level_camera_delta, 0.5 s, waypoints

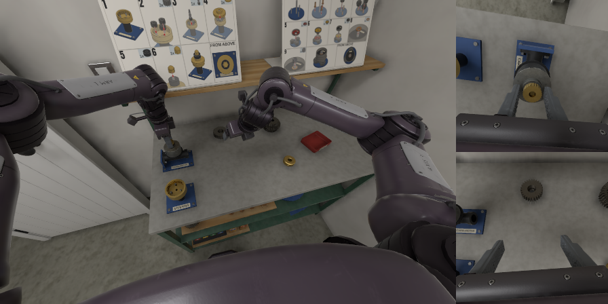R 36 425 433, -20 85 49, 93 0 37, 92. L -253 487 449, 0 100 0, -31 0 95, 38. Base. Head -12 51. Camera 1495, 0 78 63, 100 0 0

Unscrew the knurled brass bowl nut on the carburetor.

R500500500500500500500 L501499500500493500478 B500500500
